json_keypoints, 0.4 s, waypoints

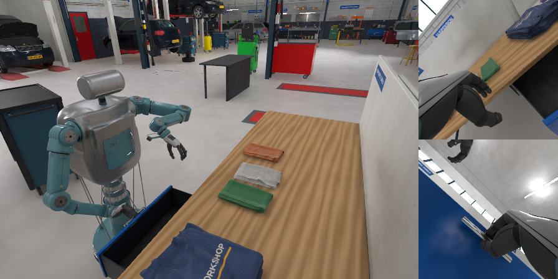R 379 -184 724, 95 0 -31, 31 0 95, 0, tips 16 39 123, 21 50 125, 7 48 123. L 449 129 931, 17 0 -99, -99 0 -17, 50, tips 15 -14 124, 21 -79 126, 4 -79 126. Base. Camera 1157 -795 1623, -42 78 -45, 89 46 -3
{"right": {"points": [265.2, -183.4, 761.4, 376.0, -183.8, 714.1, 382.3, -183.8, 733.1], "thumb": [16.0, 39.4, 122.8], "index": [20.8, 50.2, 125.0], "middle": [6.8, 47.7, 123.1]}, "left": {"points": [427.8, 129.1, 1049.6, 413.9, 128.7, 925.4, 483.1, 128.9, 937.5], "thumb": [14.7, -14.2, 124.3], "index": [20.8, -79.3, 125.7], "middle": [4.0, -79.4, 125.7]}, "base": [0.0, 0.0, 0.000]}

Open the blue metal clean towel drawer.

{"right": {"points": [246.6, -182.8, 764.0, 357.5, -182.8, 717.1, 363.8, -182.8, 736.1], "thumb": [19.5, 70.8, 106.5], "index": [18.6, 27.0, 111.1], "middle": [5.2, 40.2, 118.4]}, "left": {"points": [426.2, 129.3, 1050.4, 412.6, 128.9, 926.1, 481.6, 129.1, 938.3], "thumb": [14.8, -13.9, 124.3], "index": [20.8, -79.5, 125.7], "middle": [4.0, -79.5, 125.7]}, "base": [0.0, -0.1, 0.000]}
